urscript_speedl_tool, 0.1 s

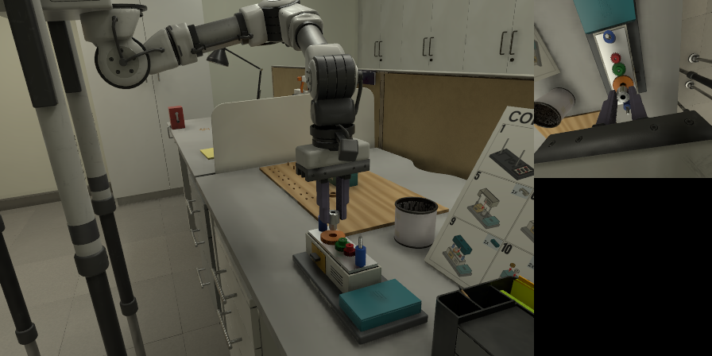R 94 270 579, 0 100 0, -95 0 -32, 21. Base. Camera 382, -2 32 95, 100 7 0

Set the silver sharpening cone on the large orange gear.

speedl(in_tool([0.000, 0.000, 0.020, 0.00, 0.00, 0.00]), a=5)
rq_move(217)
set_base([0.000, 0.000, 0.00])
